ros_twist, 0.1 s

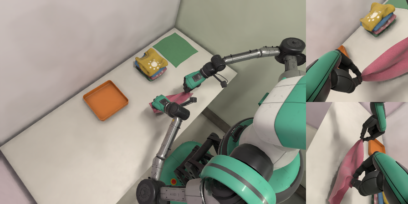R 393 -141 160, 10 -2 -99, 31 95 1, 0, tips 15 40 123, 17 54 124, 6 45 63, -10 43 56, -22 42 51. L 432 40 146, 8 -2 -100, -98 19 -8, 0, tips 14 -42 123, 17 -54 124, 7 -45 63, -10 -43 56, -22 -42 51. Base. Camera 231 420 992, 26 -39 -88, -71 -69 10

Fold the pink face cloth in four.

right_twist: {linear: {x: -0.027, y: 0.005, z: -0.031}, angular: {x: -0.04, y: 0.07, z: -0.05}}
right_gripper: {position: 0.000}
right_thumb: {thumb_x: 0.000, thumb_y: 0.000, thumb_z: 0.000}
right_index: {index_x: 0.000, index_y: 0.000, index_z: 0.000}
right_middle: {middle_x: 0.000, middle_y: 0.000, middle_z: 0.000}
right_ring: {ring_x: 0.000, ring_y: 0.000, ring_z: 0.000}
right_little: {little_x: 0.000, little_y: 0.000, little_z: 0.000}
left_twist: {linear: {x: -0.033, y: 0.012, z: -0.035}, angular: {x: 0.07, y: 0.18, z: 0.02}}
left_gripper: {position: 0.000}
left_thumb: {thumb_x: 0.000, thumb_y: 0.000, thumb_z: 0.000}
left_index: {index_x: 0.000, index_y: 0.000, index_z: 0.000}
left_middle: {middle_x: 0.000, middle_y: 0.000, middle_z: 0.000}
left_ring: {ring_x: 0.000, ring_y: 0.000, ring_z: 0.000}
left_little: {little_x: 0.000, little_y: 0.000, little_z: 0.000}
cmd_vel: {linear: {x: 0.000, y: 0.000}, angular: {z: 0.00}}
